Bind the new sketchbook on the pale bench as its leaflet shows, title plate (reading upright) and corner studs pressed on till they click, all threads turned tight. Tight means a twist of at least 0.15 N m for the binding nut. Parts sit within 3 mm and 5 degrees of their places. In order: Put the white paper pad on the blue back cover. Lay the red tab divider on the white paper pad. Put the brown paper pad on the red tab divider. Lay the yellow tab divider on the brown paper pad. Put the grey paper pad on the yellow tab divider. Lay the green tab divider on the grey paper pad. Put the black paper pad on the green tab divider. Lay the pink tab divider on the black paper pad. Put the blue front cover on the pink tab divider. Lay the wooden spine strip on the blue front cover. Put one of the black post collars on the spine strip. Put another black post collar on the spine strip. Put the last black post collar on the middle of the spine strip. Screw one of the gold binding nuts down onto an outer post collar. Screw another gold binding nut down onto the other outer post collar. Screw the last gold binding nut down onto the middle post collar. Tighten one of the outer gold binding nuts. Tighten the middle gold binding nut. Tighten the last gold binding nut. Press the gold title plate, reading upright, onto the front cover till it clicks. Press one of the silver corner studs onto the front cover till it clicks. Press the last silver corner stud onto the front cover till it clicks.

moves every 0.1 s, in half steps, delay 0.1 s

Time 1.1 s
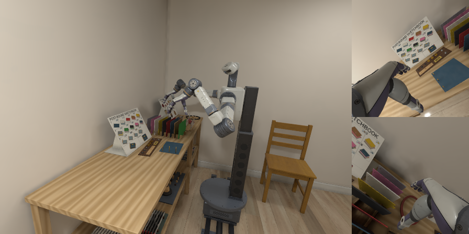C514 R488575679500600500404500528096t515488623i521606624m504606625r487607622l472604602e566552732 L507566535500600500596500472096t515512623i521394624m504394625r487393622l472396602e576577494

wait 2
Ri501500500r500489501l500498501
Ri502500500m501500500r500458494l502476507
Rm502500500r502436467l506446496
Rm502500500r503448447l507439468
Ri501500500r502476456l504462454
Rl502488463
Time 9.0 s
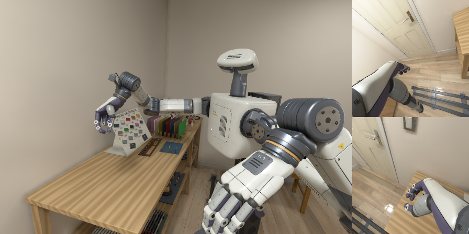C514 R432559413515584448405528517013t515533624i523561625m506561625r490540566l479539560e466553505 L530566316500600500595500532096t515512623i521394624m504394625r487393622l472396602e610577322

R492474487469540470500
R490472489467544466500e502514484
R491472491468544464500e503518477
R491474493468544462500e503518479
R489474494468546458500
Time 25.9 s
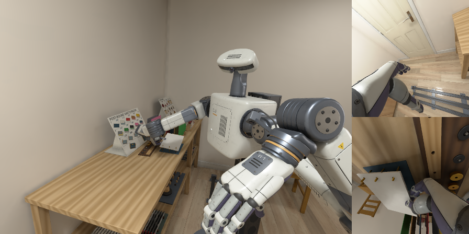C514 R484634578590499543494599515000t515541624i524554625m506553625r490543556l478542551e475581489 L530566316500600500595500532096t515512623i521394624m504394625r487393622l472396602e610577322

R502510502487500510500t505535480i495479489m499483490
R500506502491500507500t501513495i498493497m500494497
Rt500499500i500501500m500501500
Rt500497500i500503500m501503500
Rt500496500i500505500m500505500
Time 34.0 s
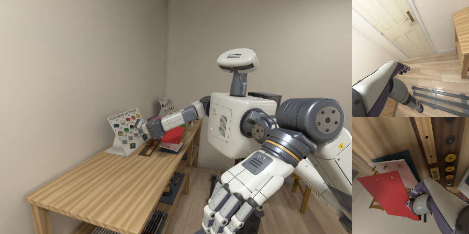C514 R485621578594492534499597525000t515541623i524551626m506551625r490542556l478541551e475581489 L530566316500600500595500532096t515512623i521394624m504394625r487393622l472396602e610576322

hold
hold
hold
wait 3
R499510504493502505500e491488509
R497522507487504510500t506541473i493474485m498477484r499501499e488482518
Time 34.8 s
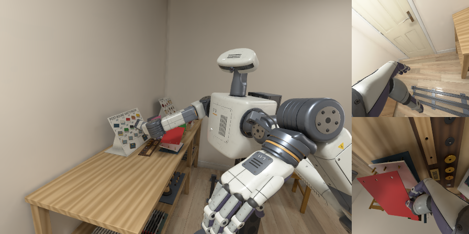C514 R484621578594492534499597525000t515541623i524551626m506551625r490542556l478541551e475581489 L530566316500600500595500532096t515512623i521394624m504394625r487393622l472396602e610577322

R495528509484504514500
R495528509486502514500
R499526506491502509500
R500522502
R500520500
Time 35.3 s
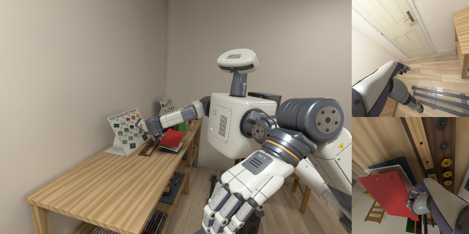C514 R484628579595505532490598515000t515541623i523551626m506551625r490543556l478542551e472577493 L530566316500600500595500532096t515512623i521394624m504394625r487393622l472396602e610577322

R500518500
R500514502
R500510502
R498506500
R498506498
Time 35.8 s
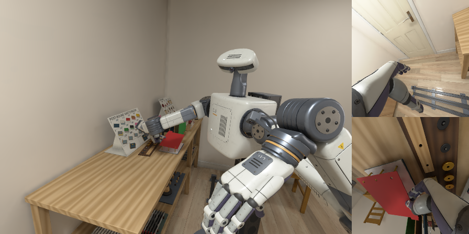C514 R484632580595505532490598515000t515541623i523551625m506551625r490543556l478542551e473579495 L530566316500600500595500532096t515512623i521394624m504394625r487393622l472396602e610577322

R497506496
R501506496
R504504497
R504504501
R502504502
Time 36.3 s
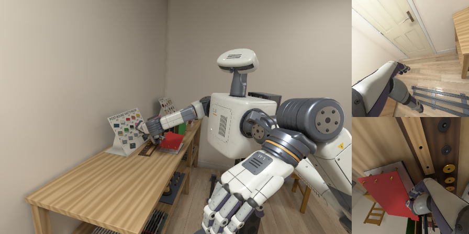C514 R484633579595505532490598515000t515541623i523551625m506551625r490543556l478542551e473580495 L530566316500600500595500532096t515512623i521394624m504394625r487393622l472396602e610577322

R500504502
hold
hold
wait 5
R500504502492498503500
R500510502487498506500
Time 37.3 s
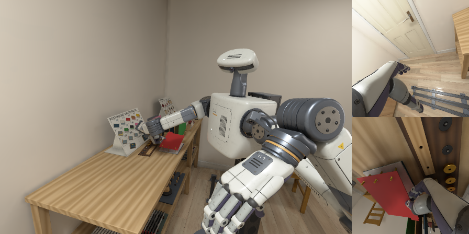C514 R484634579595505532490598515000t515541623i523551625m506551625r490543556l478542551e473581495 L530566316500600500595500532096t515512623i521394624m504394625r487393622l472396602e610577322

R501512504483500509500
R500512502483500509500t503533482i495480490m498482488
R500506502489500506500t501512496i498493498m500494497
Rt500499500i500501500m500501500
Rt500497500i500503500m500503500
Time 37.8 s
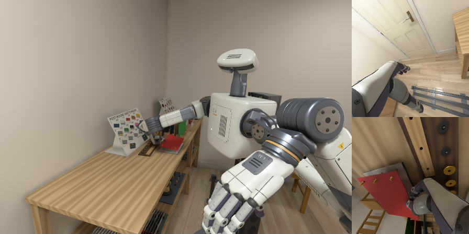C514 R484636580594514532484599503000t515540623i523551626m507551625r490543556l478542551e472577498 L530566316500600500595500532096t515512623i521394624m504394625r487393622l472396602e610577322

R500500500t500496499i500507500m499505499
Rt500494500i500510499m500509500r500498504l500499502
Ri501514498r500499503l501498505
Rt500498501i501508498r500498507l500499504
Ri501501500r500499504
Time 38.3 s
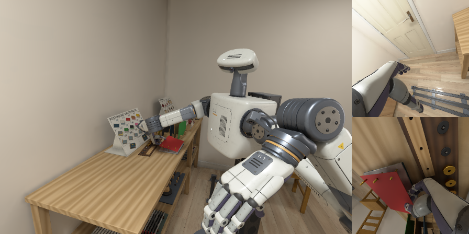C514 R484636580594514531484599503013t515533624i523561625m506559625r490541558l478540553e472577498 L530566316500600500595500532096t515512623i521394624m504394625r487393622l472396602e610577322

R504502497500500502500l501498503
R504502497501500508500i500496501r500500502l501499503
R495498505505500521500l501499503
R485494518511500535500r500500502
R478494528510500529500r500500502
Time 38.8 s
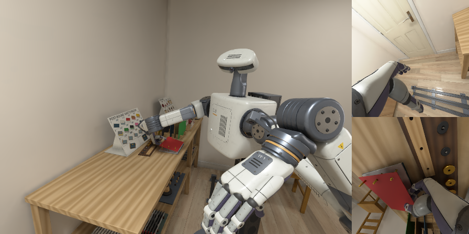C514 R484637580593520532478597504013t515533624i524561626m506561625r490540564l478539558e471576496 L530566316500600500595500532096t515512623i521394624m504394625r487393622l472396602e610577322

R476496530504500516500r500500502l500500501
R476494526501500506500
R479484523
R485444524503500506500
R496406531504500512500e483436507
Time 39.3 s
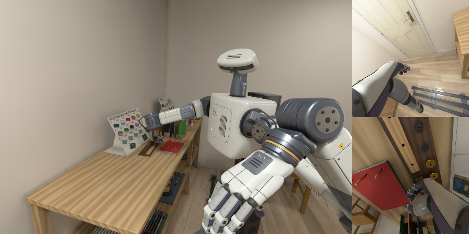C514 R478635587589531532464593509013t515533624i524561626m506561625r490540566l478539560e470572500 L530566316500600500595500532096t515512623i521394624m504394625r487393622l472396602e610577322

R520392556510502525500
R546402580514504538500
R560412594517504546500
R563414596517504548500
R564416594517502550500
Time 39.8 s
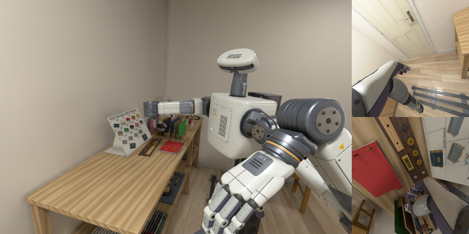C514 R484613602580549534443580517013t515533624i524561626m506561625r490540566l478539560e466553505 L530566316500600500595500532096t515512623i521394624m504394625r487393622l472396602e610577322

R566420593520504552500
R568440591520504554500
R570460591520504556500
R569472587523502557500
R567476583523504557500e550462608
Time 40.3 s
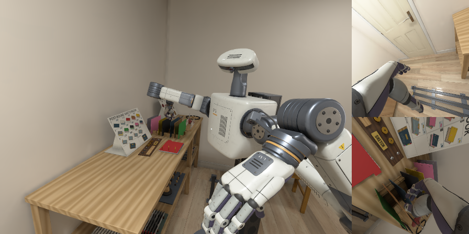C514 R499598624553574542415544530013t515533624i524561626m506561625r490540566l478539560e471528526 L530566316500600500595500532096t515512623i521394624m504394625r487393622l472396602e610577322

R566480579522504555500
R561490572519502548500
R542516548513500530500
R517542522
R501538504
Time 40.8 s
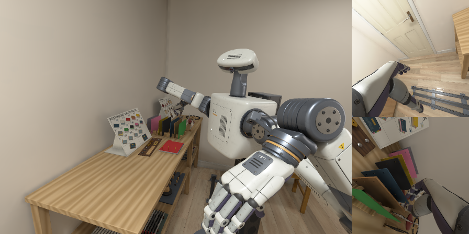C514 R513595643522582553407501536013t515533624i524561626m506561625r490540566l478539560e483523551 L530566316500600500595500532096t515512623i521394624m504394625r487393622l472396602e610577322

hold
R498502498
hold
hold
hold
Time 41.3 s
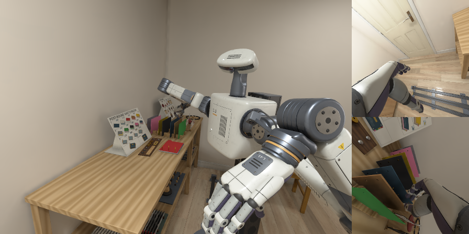C514 R514600643521582554407500536013t515533624i524561626m506561625r490540566l478539560e484525553 L530566316500600500595500532096t515512623i521394624m504394625r487393622l472396602e610577322

hold
hold
hold
R500534500
R498566500
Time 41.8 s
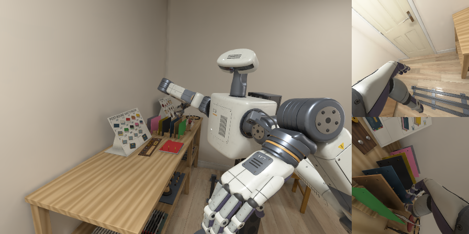C514 R513600643521582554407500536013t515533624i524561626m506561625r490540566l478539560e484525553 L530566316500600500595500532096t515512623i521394624m504394625r487393622l472396602e610577322

R498570502
R498546502t500504500i500494500m500495500
R500522500
Rt500504500i500494499m500495500
Rt499504500i500494499m500495500
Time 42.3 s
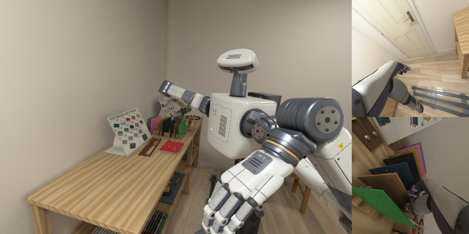C514 R513612644521582554407500536005t516536624i524556626m506557625r490540566l478539560e486529557 L530566316500600500595500532096t515512623i521394624m504394625r487393622l472396602e610577322

Rt500504500i500496500m500495500
Rt500501500i499499500m500497500
Rt502519492i497492496m499493495r500500499l501501499
Rt505536480i495483491m498485490r500500497l501501497
R500498500t507547469i494476487m498479485
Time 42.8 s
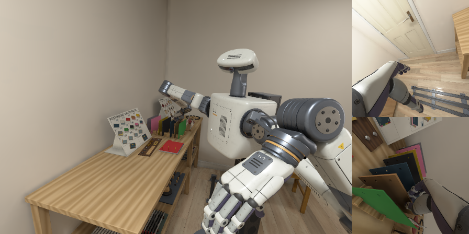C514 R513612643521582554407500536000t515538624i524553625m506553625r490540565l479539559e486529557 L530566316500600500595500532096t515512623i521394624m504394625r487393622l472396602e610577322

R500478500t507544471r500500497l501500497
R500454498t506544471r500500497l501500498
R499420496i493476487m497478486l501500498
R497396490r500500497l500500498
R491378477
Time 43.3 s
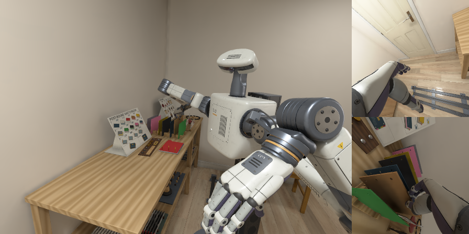C514 R513602643521582554407500536000t515540623i524553625m506553624r490540561l479540555e485526554 L530566316500600500595500532096t515512623i521394624m504394625r487393622l472396602e610577322

R486372462r500501497l500500498
R478372445
R472384433499502496500r500501498l500501498
R468412434494504475500
R467442442489504453500
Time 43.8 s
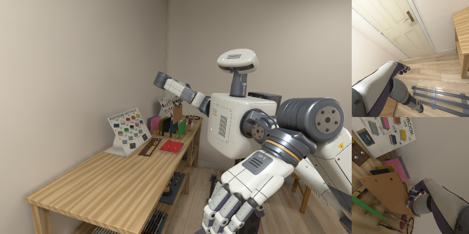C514 R508572631522582553407502536000t515540623i524553625m507553625r490541557l478540552e479515537 L530566316500600500595500532096t515512623i521394624m504394625r487393622l472396602e610577322

R464478449487504437500r500501499l500501499
R462512449486506433500
R462546445486506435500e459608429
R463570441486506435500i493475486r499501499
R464586437487506437500
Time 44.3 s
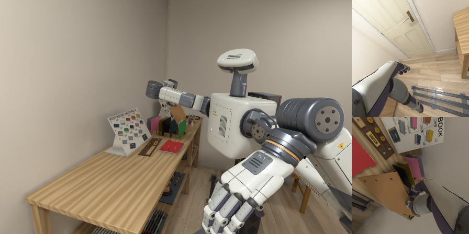C514 R501572617563564543422551537000t515540623i524553625m507553625r490542556l478541551e469528515 L530566316500600500595500532096t515512623i521394624m504394625r487393622l472396602e610576322

R464594433486506435500
R463598427486506435500
R462598423486506435500
R462600421487506437500
R463604416487506437500
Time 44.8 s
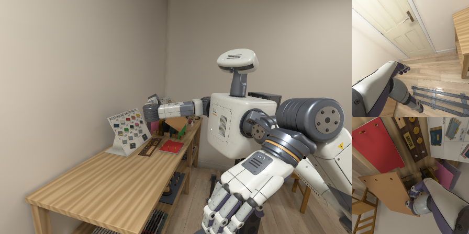C514 R493593599590525534463587532000t515540623i524553625m507553625r489543556l478541551e467560500 L530566316500600500595500532096t515512623i521394624m504394625r487393622l472396602e610577322

R466612418488506445500
R469614424491504455500
R475598437494502473500
R483572454
R492538475
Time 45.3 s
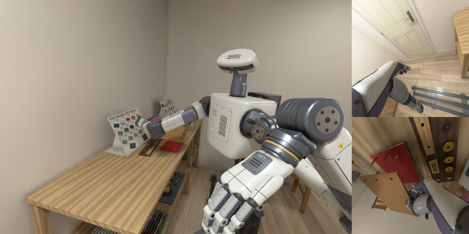C514 R486618581595492531500597526000t515540623i524553625m507553625r489543556l478541551e475583493 L530566316500600500595500532096t515512623i521394624m504394625r487393622l472396602e610577322

hold
R500500500500502500500
hold
hold
hold
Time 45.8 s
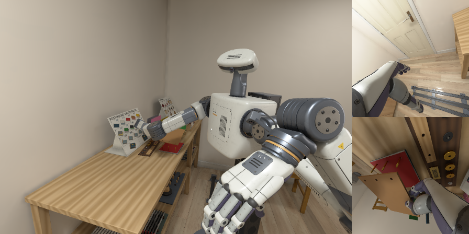C514 R485621579595492530500597525000t515540623i524553625m507553625r489543556l478541551e476585492 L530566316500600500595500532096t515512623i521394624m504394625r487393622l472396602e610577322

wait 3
R500520500496500501500
R502540500492500501500
R502542500
R500530500
R500520500
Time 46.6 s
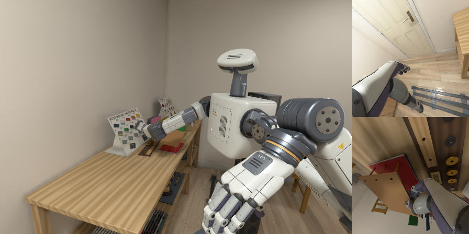C514 R485627579595494530499598522000t515540623i524553625m507553625r489543556l478541551e477587494 L530566316500600500595500532096t515512623i521394624m504394625r487393622l472396602e610577322

R502516500
R500514502
R500510502
R498508502
R498506498
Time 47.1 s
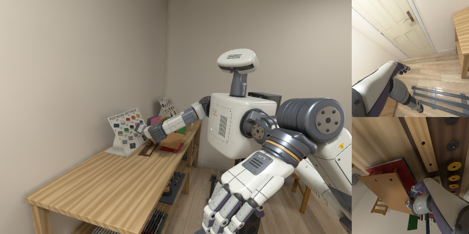C514 R485631579595494530499598522000t515540623i524553625m507553625r489543556l478541551e477589495 L530566316500600500595500532096t515512623i521394624m504394625r487393622l472396602e610577322

hold
R501504496
R504504497
R504506499
R502504502
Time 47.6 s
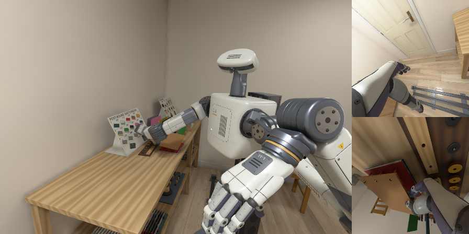C514 R485632579595494530499598522000t515540624i524553625m507553625r489543556l478541551e478589495 L530566316500600500595500532096t515512623i521394624m504394625r487393622l472396602e610577322

R500504502
hold
hold
hold
hold
